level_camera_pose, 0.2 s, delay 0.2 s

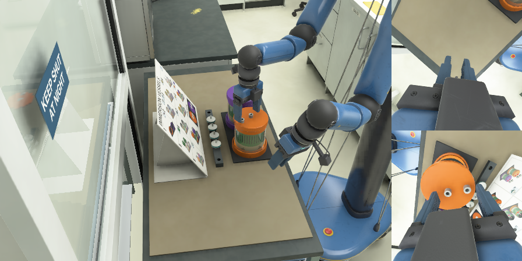R 141 838 1086, 0 100 0, -80 0 -61, 78. L 198 807 804, -40 90 16, 79 24 56, 25. Base. Camera 1026, -3 64 77, 100 5 0
R535709522500600500420500439078 L550702451460590516579524556025 B500500500

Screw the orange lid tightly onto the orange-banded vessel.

R535713522500600500421500439078
